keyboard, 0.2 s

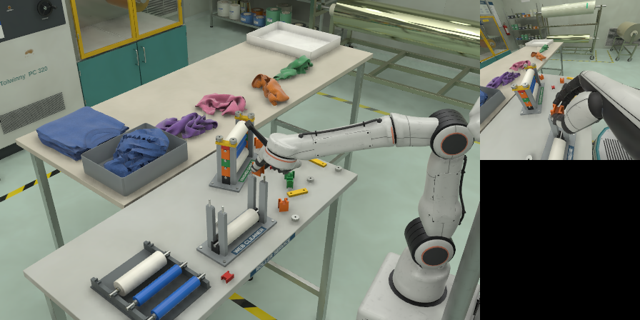R 61 873 1316, -47 78 41, 64 -1 77, 17, tips 21 48 176, 34 86 178, 9 87 177, -14 61 79, -31 59 72. Base. Camera 1103, 0 54 84, 100 0 0

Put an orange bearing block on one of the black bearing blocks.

> f7 s1 x15
